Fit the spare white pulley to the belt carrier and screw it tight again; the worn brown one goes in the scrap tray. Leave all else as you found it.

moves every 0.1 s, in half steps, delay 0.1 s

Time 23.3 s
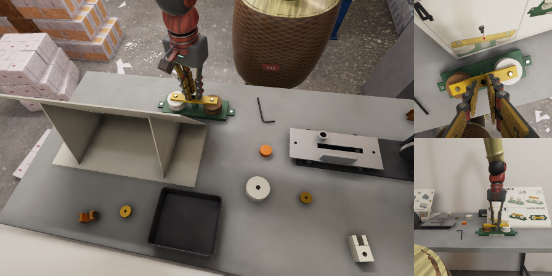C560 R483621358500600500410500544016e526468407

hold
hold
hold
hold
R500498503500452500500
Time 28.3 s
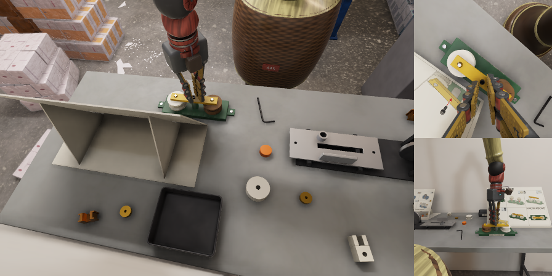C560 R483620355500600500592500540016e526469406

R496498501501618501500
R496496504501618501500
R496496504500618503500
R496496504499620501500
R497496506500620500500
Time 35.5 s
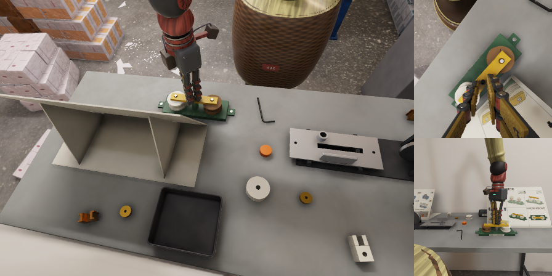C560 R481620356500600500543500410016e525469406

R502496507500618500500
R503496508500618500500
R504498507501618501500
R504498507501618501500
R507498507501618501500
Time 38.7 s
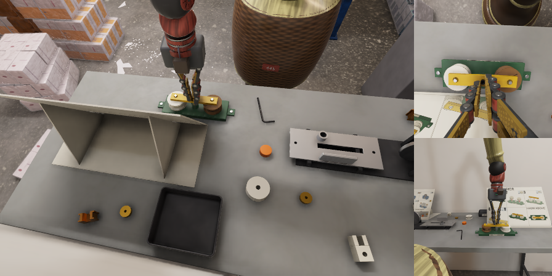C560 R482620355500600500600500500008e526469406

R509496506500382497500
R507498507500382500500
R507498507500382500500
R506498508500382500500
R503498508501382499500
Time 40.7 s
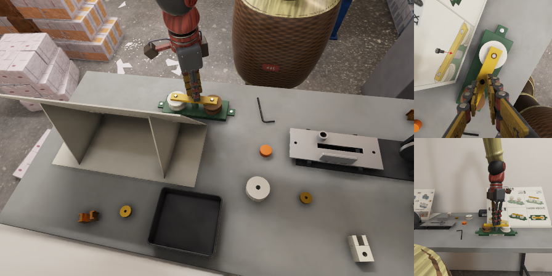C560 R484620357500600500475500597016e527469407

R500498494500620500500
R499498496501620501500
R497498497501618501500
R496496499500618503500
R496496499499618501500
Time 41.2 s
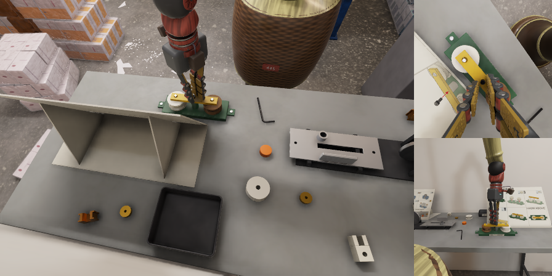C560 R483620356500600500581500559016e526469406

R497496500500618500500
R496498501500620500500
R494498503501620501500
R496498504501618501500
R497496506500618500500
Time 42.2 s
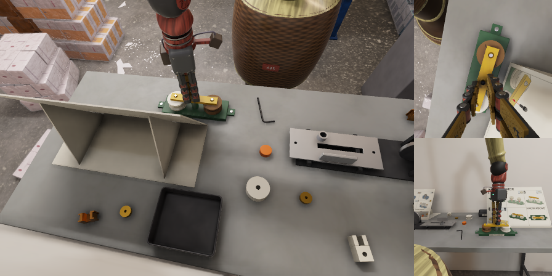C560 R481620357500600500502500400016e525470407

R506496508499620501500
R507496507500620500500
R506498506500618500500
R504498504501618501500
R507496504501610501484
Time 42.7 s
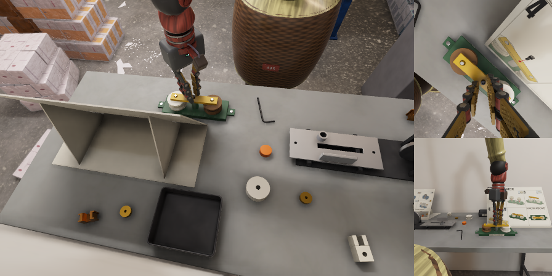C560 R482620358500600500412500452016e525469408

R506496503500570500500
R504496501499526501500
hold
R501496501500500500500
hold
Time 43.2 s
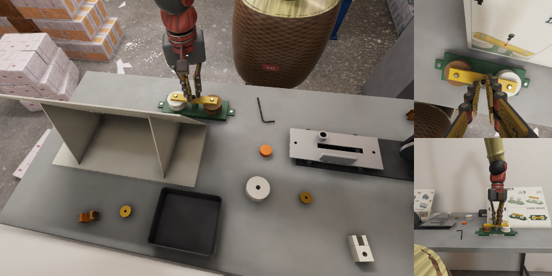C560 R482620358500600500400500493012e526469408

hold
hold
hold
hold
R500498500500452500500
R497498500500402500500
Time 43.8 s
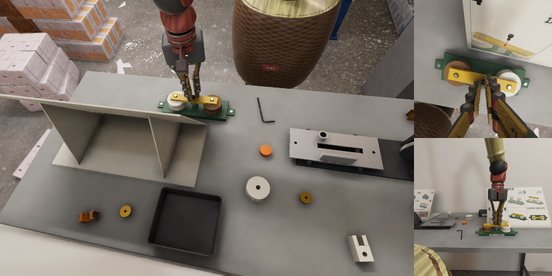C560 R482620358500600500401500489008e526469408

R497498497500382500500
R497498497499382499500
R499498496499382499500
R500498494500382500500
R503498494500382500500
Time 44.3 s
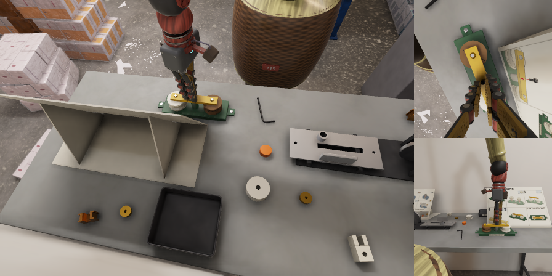C560 R481620357500600500462500408008e525469407

R503498494499382499500
R504498496499382499500
R506498494499382499500
R507496496499380499500
R508496497499380499500
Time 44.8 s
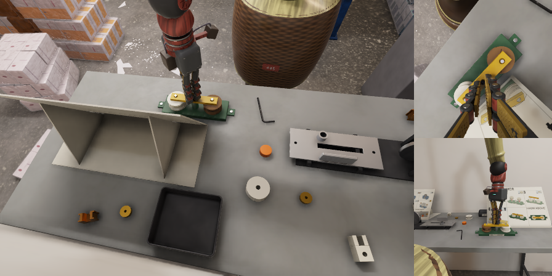C560 R481620356500600500564500423008e525470406

R508496497499382499500
R508496500499382499500
R510496501499382499500
R509496503500382500500
R509498503500382500500
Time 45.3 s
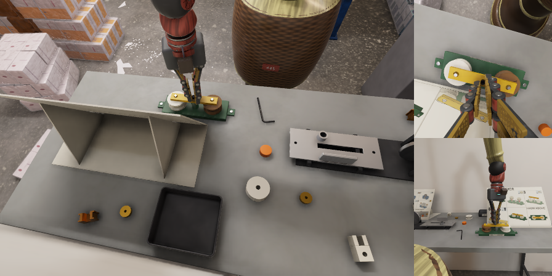C560 R483620355500600500598500521008e526469406

R507498504500382500500
R506496506499380499500
R504496507500380497500
R504498507500382500500
R503498508500382500500
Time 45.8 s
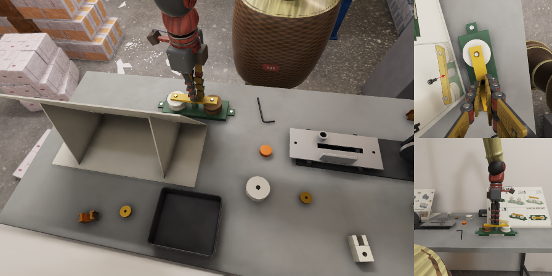C560 R484620356501600500536500593008e527469407

R502498507500382500500
R502498507500390500500
R501498504500430500500
R501498501500472500510
R501498501500494500508
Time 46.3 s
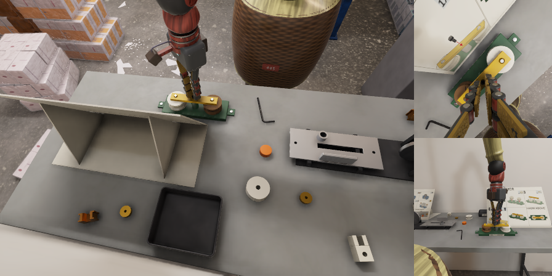C560 R484620358500600500446500584008e527469408

hold
hold
hold
hold
R501498501500510500500
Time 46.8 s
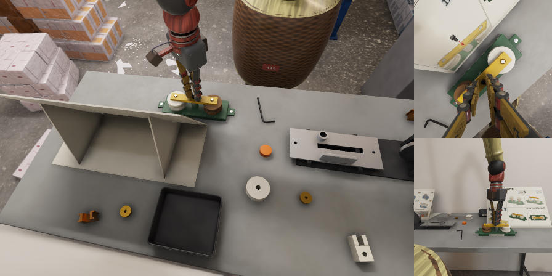C560 R484620358500600500443500582015e527469408

R503498500500550500500
R503498497500592500500
R503496494500614500500
R503496494500618500500
R501496496501618501500
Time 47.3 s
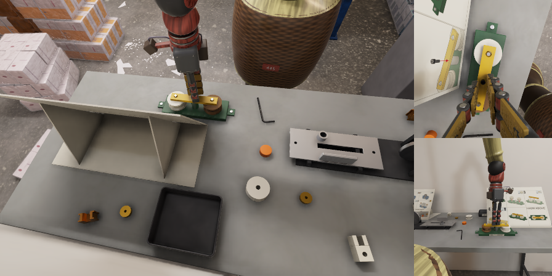C560 R484620357500600500507500600016e527469407

R499498496501618501500
R497498497500620503500
R496498499499620501500
R496496499500618500500
R494496500500618500500
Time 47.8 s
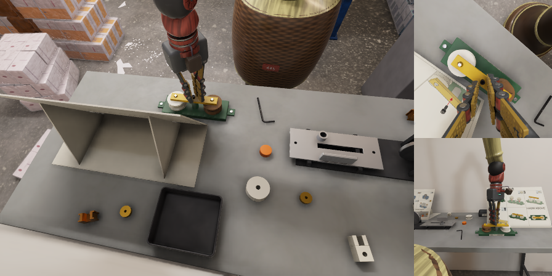C560 R483620355500600500592500539016e526469406

R494498500501618501500
R494498503501618501500
R496496504500618500500
R497496506500618500500
R499498507501620501500
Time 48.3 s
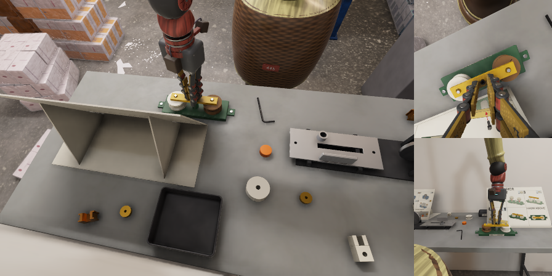C560 R481620355500600500578500437016e525470406

R499498507501620501500
R500498508500618500500
R502496507499618501500
R503496508500618503500
R504496507501618501500
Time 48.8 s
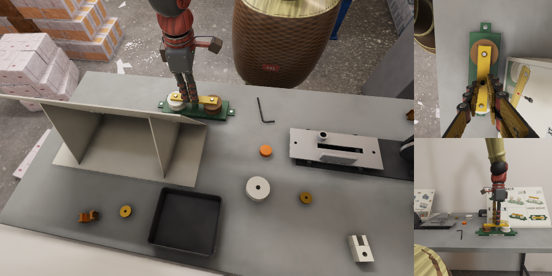C560 R481620357500600500490500400016e525470407

R504498507500618500500
R506498506500618500500
R507496504501618501500
R507496504501612501484
R506496503499570501500
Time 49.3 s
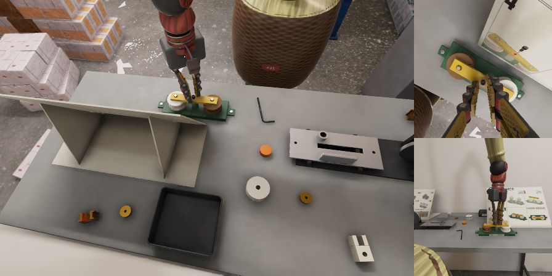C560 R482620358500600500404500472016e526469408

R503496503499526501500
R501496501500504500500
hold
hold
hold
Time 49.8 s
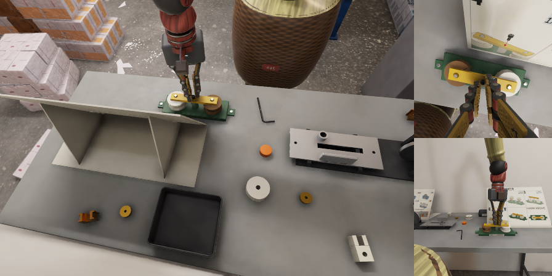C560 R482620358500600500400500493008e526469408

hold
R500498500500450500500
R497498500500402500500
R497498497499382499500
R497498497499380499500
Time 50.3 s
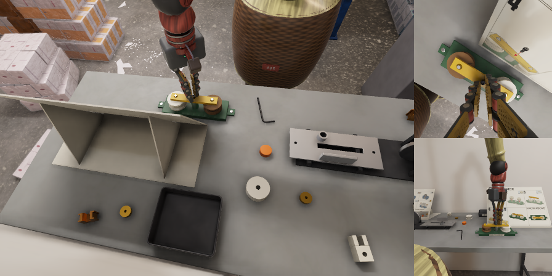C560 R482620358500600500414500449008e526469408

R499498496499378499500
R500498494500380500500
R503498494500380500500
R503498494499380499500
R504498496499378499500
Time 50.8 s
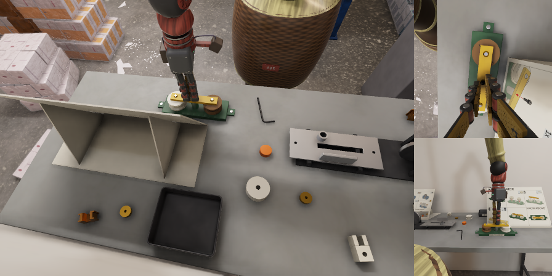C560 R481620357500600501496501400008e525470407

R506498494499378499500
R507498496499380499500
R508498497499380499500
R508496497499380499500
R508496500499380499500
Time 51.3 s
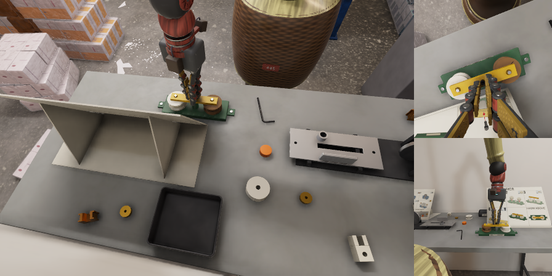C560 R482620355500600500588500452008e526470406

R510496501499380499500
R509496503499378499500
R509496503500378500500
R507496504500380500500
R506496506500380500500
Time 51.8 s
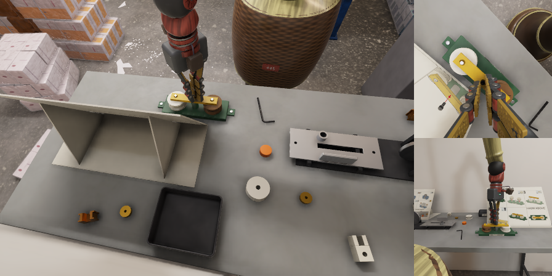C560 R483620356500600500575500566008e527469407

R506496506499380499500
R504496507499380499500
R503494508500386500500
R503494506500428500500
R503494503500474500500
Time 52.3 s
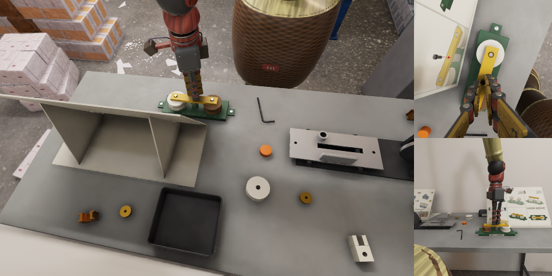C560 R484620357500600500480500598008e527469408

R501496501500496500500
hold
hold
R501498501
R501500501500500500524
hold
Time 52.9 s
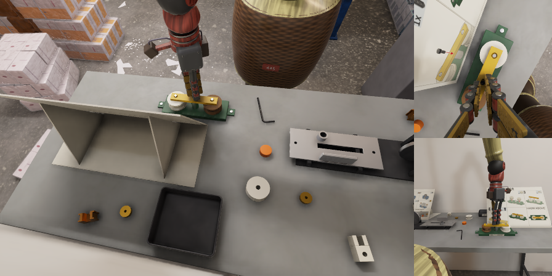C560 R484620357500600500476500597008e527469408

hold
hold
hold
hold
R501498501
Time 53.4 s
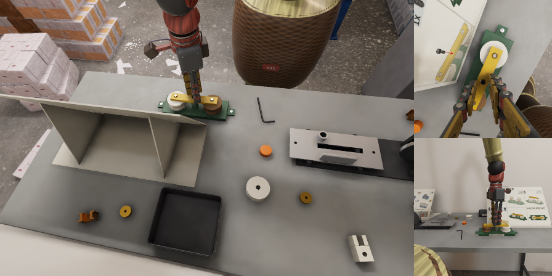C560 R484620357500600500475500597024e527469407

hold
R501498501500508500500
R496494501500548500500
R492494500500584500500
R493500499500566500500
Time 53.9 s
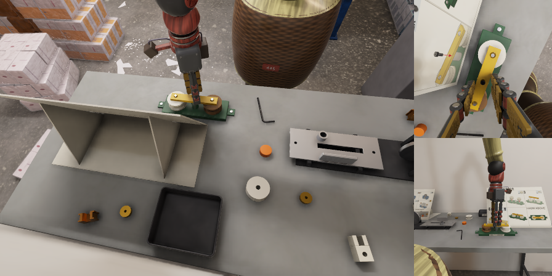C560 R484620357500600500490500599032e527469407

R497506500500526500500
R501508501
R501508501
hold
R501500501500500500467
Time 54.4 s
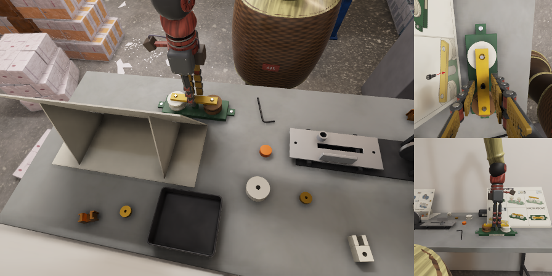C560 R482622357500600500519500598032e525470406

hold
hold
hold
hold
hold
hold
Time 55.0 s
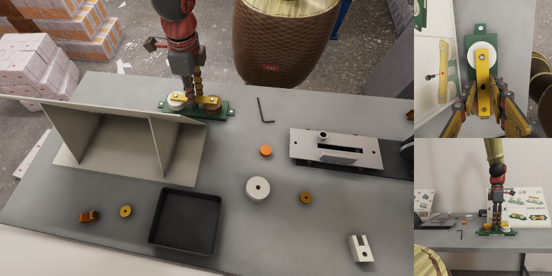C560 R482622357501600500519500598024e525470406

hold
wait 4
R503494503
hold
Re496492490
hold
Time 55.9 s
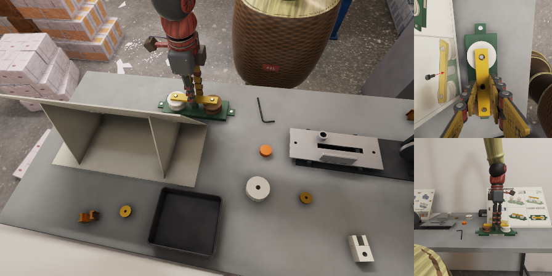C560 R483622357501600500519500598023e525470406

hold
R501486501
R501476501
R503472503
R503472503
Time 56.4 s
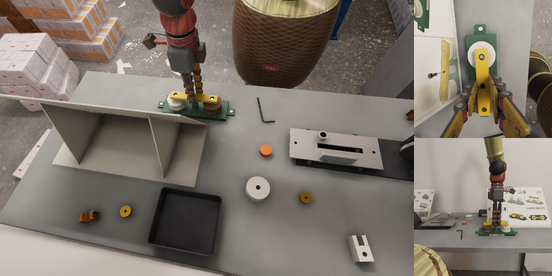C560 R483620357500600500519500598023e526469407

R503468511
R505464524
R511474547
R514488566
R517506578
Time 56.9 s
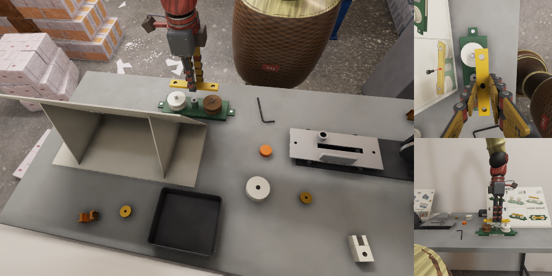C560 R484613364500600500519500598023e530464413

R515522573
R511548549
R505566521
R501564504501500501500e461534460
R501552501e467530465
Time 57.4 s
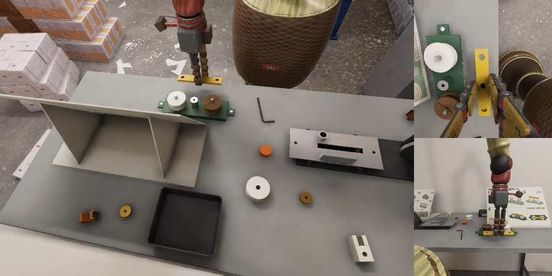C560 R486625376501600500519500598023e527466416

R503536503e478524476
R504526504e486522483
R503510503e491512489
R503502500499500501511e496506493
Re499502496
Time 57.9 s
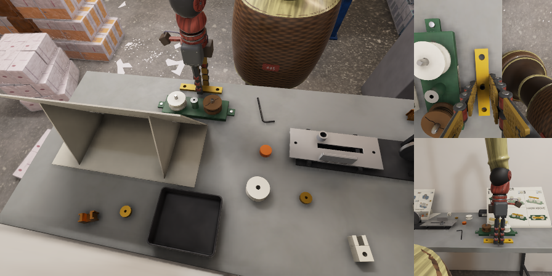C560 R486634377500600500519500598023e522471410

hold
hold
hold
hold
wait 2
R501476501
